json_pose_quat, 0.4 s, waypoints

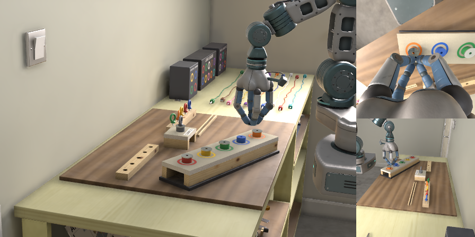R 379 -76 124, 0 -1 -100, 94 34 0, 11, tips 0 -13 158, 14 0 159, 0 17 159, -16 0 158. Base. Camera 112 1625 614, 27 -92 -28, -96 -29 3
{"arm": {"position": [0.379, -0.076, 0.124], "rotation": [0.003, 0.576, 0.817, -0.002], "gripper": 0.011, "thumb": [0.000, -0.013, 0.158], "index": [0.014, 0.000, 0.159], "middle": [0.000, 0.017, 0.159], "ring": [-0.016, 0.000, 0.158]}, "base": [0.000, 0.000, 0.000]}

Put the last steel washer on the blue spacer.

{"arm": {"position": [0.393, -0.005, 0.116], "rotation": [0.001, 0.573, 0.820, 0.001], "gripper": 0.000, "thumb": [0.000, -0.002, 0.152], "index": [-0.002, 0.000, 0.149], "middle": [0.000, 0.000, 0.149], "ring": [-0.001, 0.000, 0.149]}, "base": [0.000, 0.000, 0.001]}
